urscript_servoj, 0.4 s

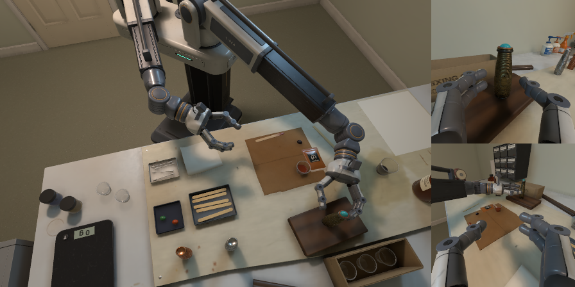R joints -47 83 163 76 -52 3, 404 487 136, -16 95 -27, 99 17 1, 56, tips 0 -37 146, 12 36 146, -12 36 147. L joints 77 75 244 90 -66 -14, 435 841 75, 98 18 -10, 18 -98 0, 55, tips 0 37 145, 12 -35 147, -12 -35 147. Torso joints 613. Camera 734 647 728, -41 -28 -87, -52 85 -3
servoj([-0.8228, 1.4503, 0.163, 1.3199, -0.9119, 0.0506]) # right
rq_move(143) # right
set_thumb([0.000, -0.037, 0.146]) # right
set_index([0.012, 0.036, 0.146]) # right
set_middle([-0.012, 0.036, 0.147]) # right
servoj([1.3422, 1.3111, 0.244, 1.5740, -1.1472, -0.2385]) # left
rq_move(144) # left
set_thumb([0.000, 0.037, 0.145]) # left
set_index([0.012, -0.035, 0.147]) # left
set_middle([-0.012, -0.035, 0.147]) # left
set_torso([0.613])

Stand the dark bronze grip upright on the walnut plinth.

set_index([0.012, 0.035, 0.146]) # right
set_middle([-0.012, 0.037, 0.147]) # right
servoj([1.4321, 1.3343, 0.218, 1.5431, -1.2359, -0.2146]) # left
rq_move(142) # left
set_index([0.012, -0.036, 0.146]) # left
set_middle([-0.012, -0.036, 0.147]) # left
